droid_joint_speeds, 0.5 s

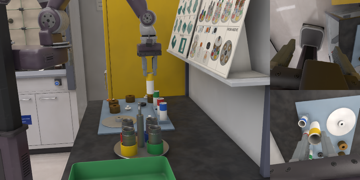R joints 81 27 30 91 1 33 -107, 126 -585 234, 1 0 -100, -43 90 0, 30. L joints -27 36 13 102 0 29 27, 413 4 231, 0 0 -100, 0 -100 0, 94. Torso joints 892. Base. Camera -1024 -873 442, 93 29 -23, 29 -96 -4

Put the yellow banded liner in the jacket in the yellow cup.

[0.58, -0.10, -0.06, 0.02, 0.02, 0.13, -0.58, 0.78, 0.00, 0.00, 0.00, 0.00, 0.00, 0.00, 0.00, 0.00, 0.000, 0.000, 0.000, 0.000]
